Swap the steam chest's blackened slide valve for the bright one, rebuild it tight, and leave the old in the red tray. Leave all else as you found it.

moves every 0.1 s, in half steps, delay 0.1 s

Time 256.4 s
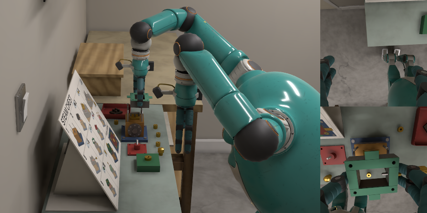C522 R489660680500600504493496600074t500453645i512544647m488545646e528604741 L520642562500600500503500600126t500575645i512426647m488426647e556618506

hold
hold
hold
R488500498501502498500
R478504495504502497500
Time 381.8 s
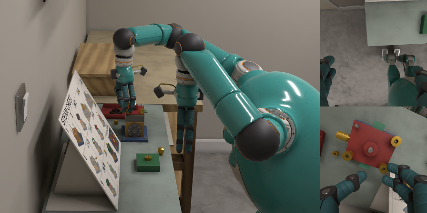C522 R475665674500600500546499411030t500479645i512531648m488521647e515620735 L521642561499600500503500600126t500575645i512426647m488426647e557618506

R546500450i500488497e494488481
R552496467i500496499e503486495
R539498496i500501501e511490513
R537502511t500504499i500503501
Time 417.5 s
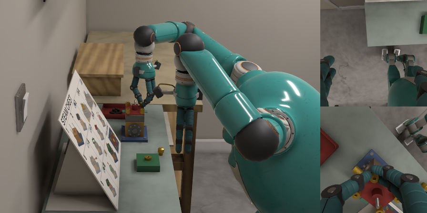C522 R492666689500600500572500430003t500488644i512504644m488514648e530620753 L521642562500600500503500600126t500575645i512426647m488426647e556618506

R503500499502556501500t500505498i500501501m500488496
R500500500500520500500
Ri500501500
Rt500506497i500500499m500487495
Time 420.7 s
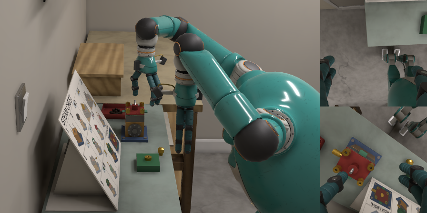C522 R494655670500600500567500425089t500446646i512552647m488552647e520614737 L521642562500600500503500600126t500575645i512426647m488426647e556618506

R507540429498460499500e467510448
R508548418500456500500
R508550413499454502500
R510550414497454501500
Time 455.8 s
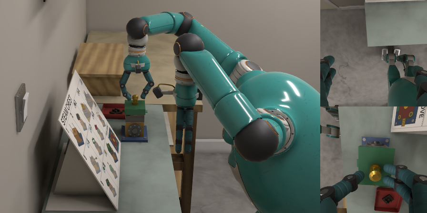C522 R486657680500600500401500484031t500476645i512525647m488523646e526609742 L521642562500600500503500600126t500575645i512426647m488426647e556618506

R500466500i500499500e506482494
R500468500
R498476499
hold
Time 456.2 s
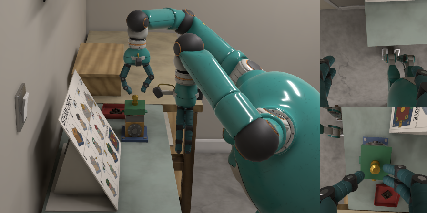C522 R486651680500600500401500484030t500476645i512524647m488523646e526607741 L521642562500600500503500600126t500575645i512426647m488426647e556618506

R500498500
hold
hold
R515494506t500491500i500509499m500509500
R531486510t500485500i500515499m500515500
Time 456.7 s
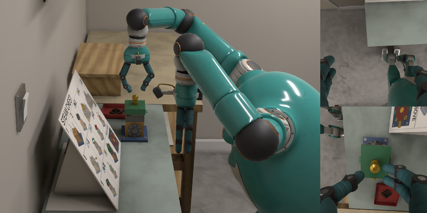C522 R486650680500600500401500484031t500476645i512524647m488524646e526606741 L521642562500600500503500600126t500575645i512426647m488426647e556618506

R549478515i500513500
R561474517m500508500
R565472519
R561472517
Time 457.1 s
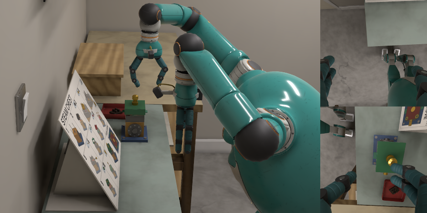C522 R498645683500600500401500484058t500462645i512537647m488537646e532605746 L521642562500600500503500600126t500575645i512426647m488426647e556618506

R549478515e531490519
R534486509e523490512
R516492504
hold
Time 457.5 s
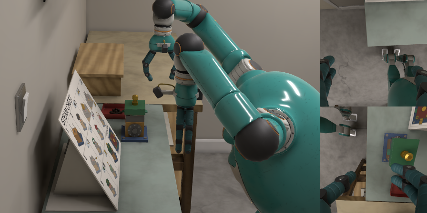C522 R507641686500600500401500484059t500461645i512537647m488538646e539603750 L521642562500600500503500600126t500575645i512426647m488426647e557618506

hold
hold
hold
hold
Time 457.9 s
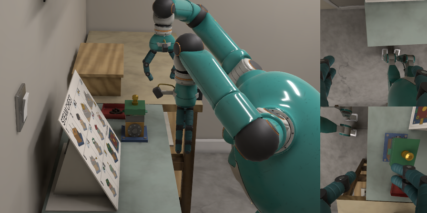C522 R507641686500600500401500484059t500461645i512537647m488538646e539603750 L521642562500600500503500600126t500575645i512426647m488426647e557618506

hold
hold
hold
hold
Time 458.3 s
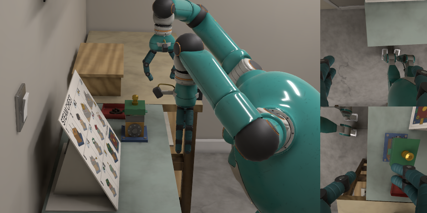C522 R507641686500600500401500484059t500461645i512537647m488538646e539603750 L521642562500600500503500600126t500575645i512426647m488426647e557618506

hold
hold
hold
hold
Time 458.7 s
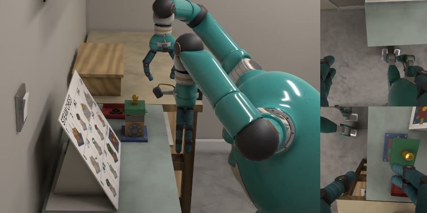C522 R507641686500600500401500484059t500461645i512537647m488538646e539603750 L521642562500600500503500600126t500575645i512426647m488426647e557618506

done
